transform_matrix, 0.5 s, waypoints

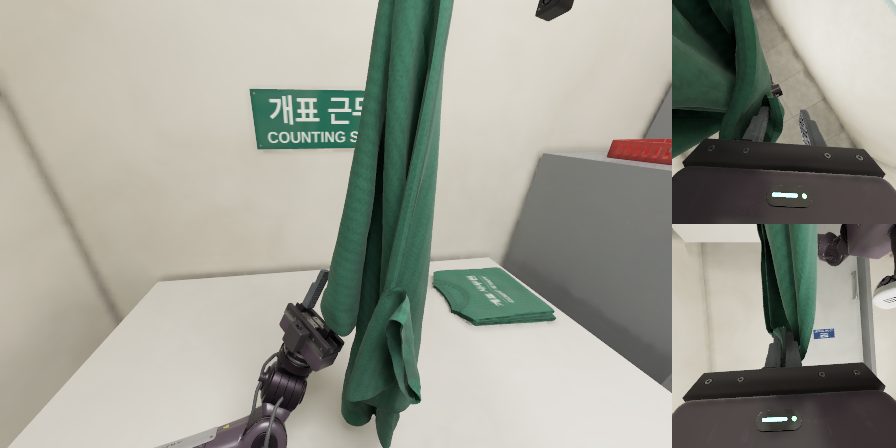R 445 -56 782, -27 86 -44, -95 -30 0, 4. L 462 25 396, 28 -42 86, 70 71 12, 44. Base. Head 3 24. Camera 148 5 651, 91 5 -41, 5 -100 0
right matrix: 0.138 -0.952 -0.272 0.445 -0.419 -0.305 0.855 -0.056 -0.897 -0.004 -0.441 0.782; gripper: 0.004
left matrix: 0.658 0.699 0.278 0.462 -0.571 0.705 -0.421 0.025 -0.491 0.118 0.863 0.396; gripper: 0.044
base: 0.000 0.000 0.000
head: 0.054 0.418

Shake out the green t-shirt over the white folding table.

right matrix: 0.137 -0.952 -0.273 0.445 -0.419 -0.305 0.855 -0.056 -0.898 -0.003 -0.441 0.782; gripper: 0.006
left matrix: 0.658 0.699 0.278 0.461 -0.571 0.705 -0.421 0.026 -0.491 0.118 0.863 0.396; gripper: 0.022
head: 0.052 0.420
